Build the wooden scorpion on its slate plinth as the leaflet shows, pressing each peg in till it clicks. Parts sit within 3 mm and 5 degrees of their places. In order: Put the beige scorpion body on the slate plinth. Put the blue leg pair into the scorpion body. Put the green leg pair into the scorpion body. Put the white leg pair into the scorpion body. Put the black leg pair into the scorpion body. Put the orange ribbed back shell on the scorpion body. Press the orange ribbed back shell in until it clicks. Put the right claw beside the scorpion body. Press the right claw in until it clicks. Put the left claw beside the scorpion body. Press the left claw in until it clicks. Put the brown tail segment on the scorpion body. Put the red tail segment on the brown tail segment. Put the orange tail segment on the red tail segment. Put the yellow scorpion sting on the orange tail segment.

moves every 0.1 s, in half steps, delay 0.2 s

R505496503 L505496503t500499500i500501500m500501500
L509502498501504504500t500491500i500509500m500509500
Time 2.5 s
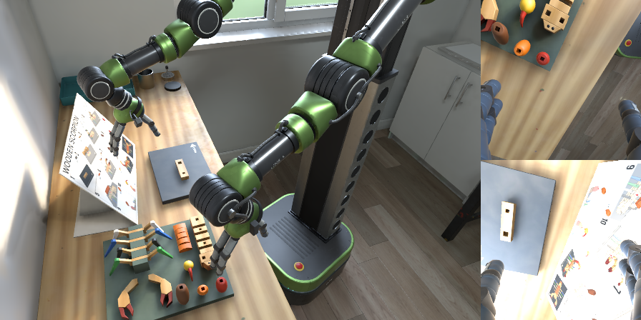C542 R422667454500600500424500435126t500425646i512574647m488574647e474581491 L506672360500600500576500565126t500575645i512426647m488426647e554586404

L515512490501508512500t500488500i500512500m500512500
L526526482503514520500t500489500i500511500m500511500
L539538475503522530500t500489500i500511500m500511500
L552548469503530536500t500489500i500511500m500511500
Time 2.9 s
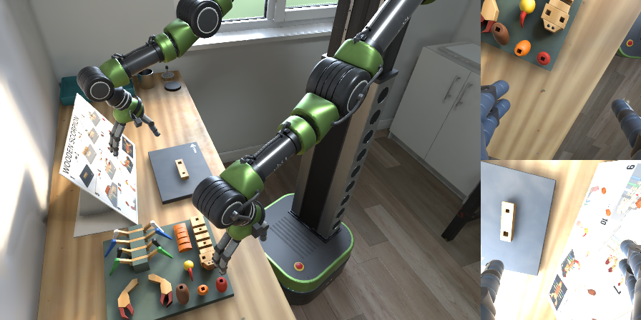C542 R422667454500600500424500435126t500425646i512574647m488574647e474580491 L507673359497600501578502563112t500565646i512436647m488436647e555587404

L565552467502538542500t500489500i500511500m500511500
L577550468498542542500t500489500i500511500m500511500
L586546473495546542500t500489500i500511500m500511500
L592542481492548539500t500489500i500511500m500511500
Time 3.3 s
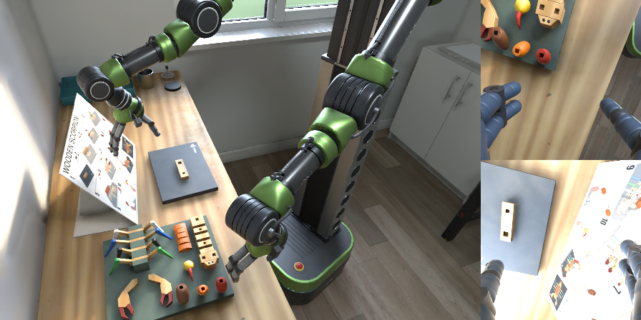C542 R422667454500600500424500435126t500425646i512574647m488574647e474580491 L515681354477597505585517549086t500552646i512449647m488449647e565595405

L598536489490552536500t500489500i500511500m500511500
L604532497486554531500t500496500i500503500m500503500
L611528505485554527500t500484497i500512498m500512498
L617526513483554524500t500497499i500502499m500502499
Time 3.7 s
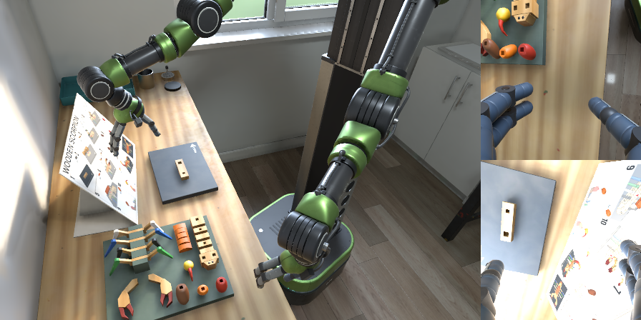C542 R422667454500600500424500435126t500425646i512574647m488574647e474580491 L529688350458590511589538524060t500539646i512462647m488462647e580606410

L622522519482556519500t500484496i500513498m500513498
L626518528480556513500t500503501i500499501m500499501
L628516534479558509500
L632512542478558504500i500496501m500496501
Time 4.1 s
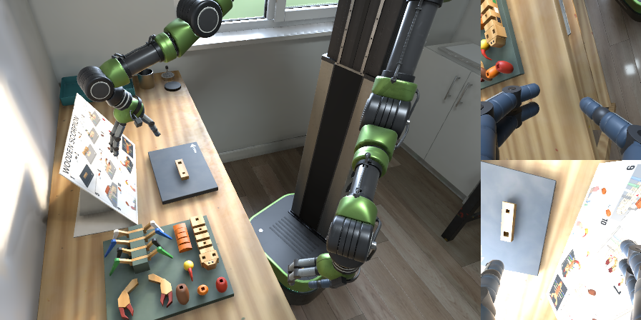C542 R422667454500600500424500435126t500425646i512574647m488574647e474580491 L548692352451585517586551492039t500527644i512471645m488471645e593614420

L633510546477558500500
L633506551476558496500
L636502554477558490500
L638496557476556486500
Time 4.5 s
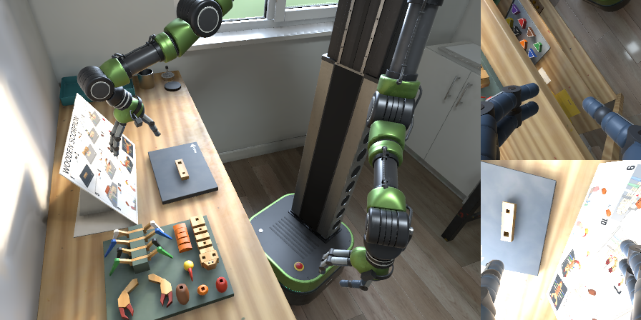C542 R422667454500600500424500435126t500425646i512574647m488574647e474580491 L569694358455586523576550459049t500533645i512467647m488467647e603619433

L638492560478556482500
L636486564479556476500
L635480565481554472500
L626476561483550468500
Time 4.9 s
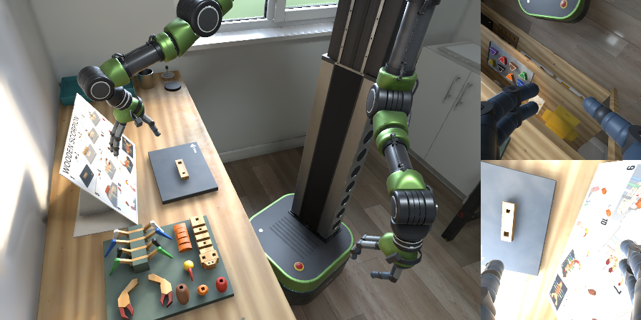C542 R422667454500600500424500435126t500425646i512574647m488574647e474580491 L592694367469592523561538431049t500534645i512467647m488467647e608622449

L614472555485544468500
L593472547488536471500
L572476537492528476500
L552482528495520484500
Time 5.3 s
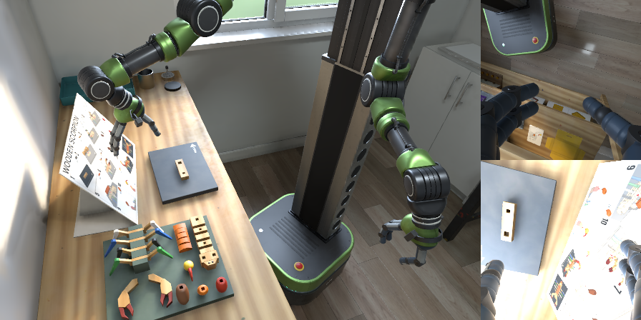C542 R422667454500600500424500435126t500425646i512574647m488574647e474580491 L612690376491598519545522413049t500534645i512467647m488467647e609621465

L536486520497514487500
L521490511
L512494506499504496500
L505498503
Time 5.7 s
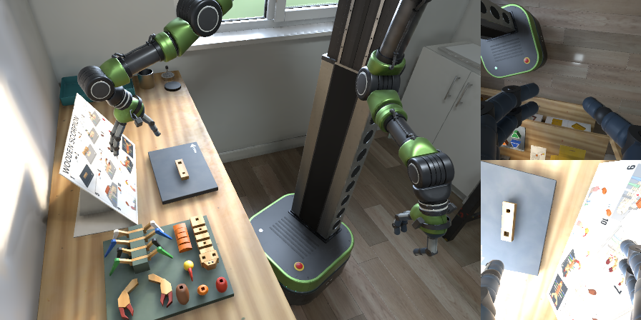C542 R422667454500600500424500435126t500425646i512574647m488574647e474579491 L621687381502599517536515408049t500534645i512467647m488467647e607620473

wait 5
L502498503
hold
hold
hold
hold
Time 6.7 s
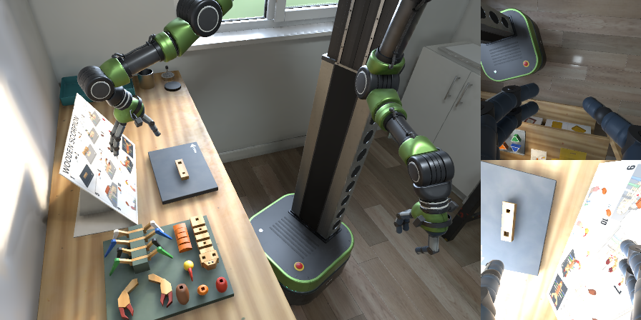C542 R422667454500600500424500435126t500425646i512574647m488574647e474580491 L622687381504599516535514407049t500534645i512467647m488467647e607619474

B500502496
B499504490
L503500500 B498507483
B497510476
B496513469
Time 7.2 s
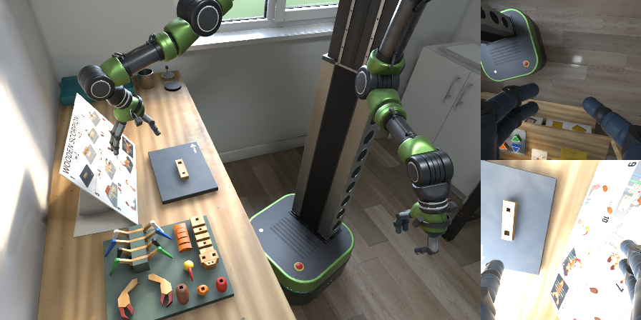C542 R422667456500600500423500436126t500425646i512574647m488574647e474580492 L621687380504599516534514407049t500534645i512467647m488467647e607619473

B496515463
B496518458
B495520452
B494522446
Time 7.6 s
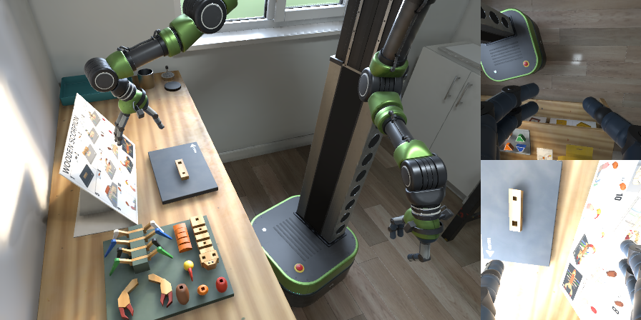C542 R422667466500600500418500442126t500425646i512574647m488574647e478580499 L615687376505599516527514405049t500534645i512467647m488467647e608619469

B494524440
B494527436
B493529431
B493530427
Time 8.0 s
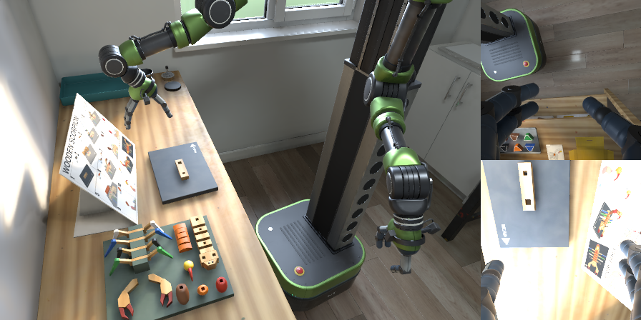C542 R426667489500600500410500457126t500425646i512574647m488574647e485579511 L600687367508599515510514401049t500534645i512467647m488467647e609619460

B493531424
B493533422
B492534419
B492535417
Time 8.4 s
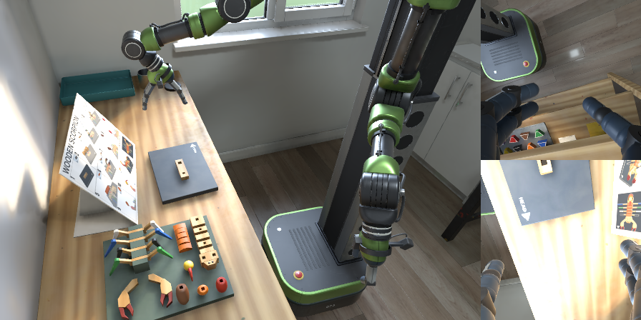C542 R436666516500600500403500478126t500425646i512574647m488574647e498579525 L580687359511599513489514402049t500534645i512467647m488467647e609619448

B492535416
B493535415
B493535415
L500500500 B492535415
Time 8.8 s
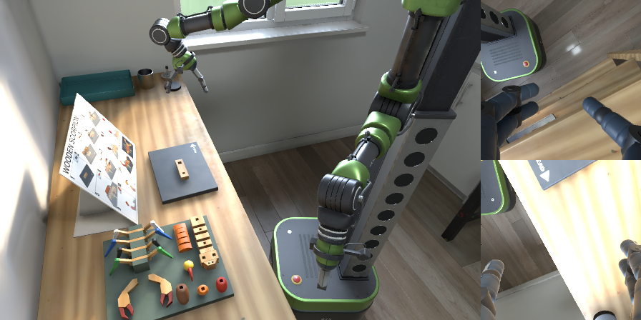C542 R454666544500600500400500502126t500425646i512574647m488574647e517579536 L555687356514599510465514407049t500534645i512467647m488467647e605619435

B492535416
B492535418
B493534420
B493532422
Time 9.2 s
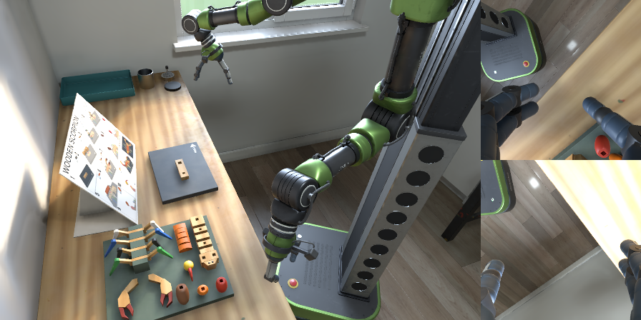C542 R479667566500600500404500528126t500425646i512574647m488574647e538579544 L529687359516599506442514419049t500534645i512467647m488467647e598619423

B493531425
B493529429
B494528433
B494526437
